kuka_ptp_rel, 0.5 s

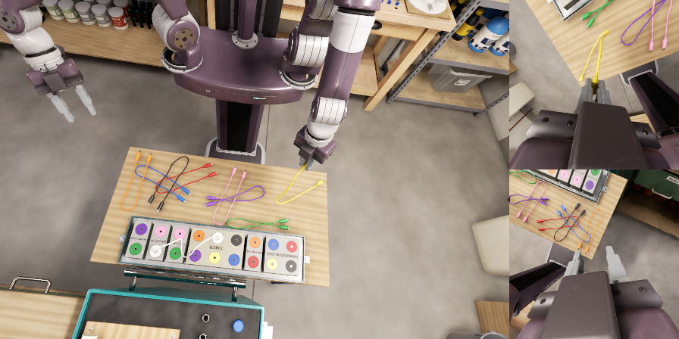R joints 55 10 10 118 -143 -47 66, 328 -396 289, 37 25 -90, 54 -84 -1, 44. L joints 4 9 13 128 -10 23 -33, 363 226 224, 10 8 -99, -62 -77 -12, 11. Torso joints 812. Base. Camera 706 28 873, -42 6 -90, -8 99 11

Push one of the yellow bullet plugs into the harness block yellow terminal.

R: PTP_REL {A1 -1.88, A2 -0.10, A3 1.42, A4 1.21, A5 3.22, A6 2.17, A7 -2.18}
L: PTP_REL {A1 -18.79, A2 -12.58, A3 -7.02, A4 -2.94, A5 -20.40, A6 13.83, A7 14.43}
L: GRIP(0.4)
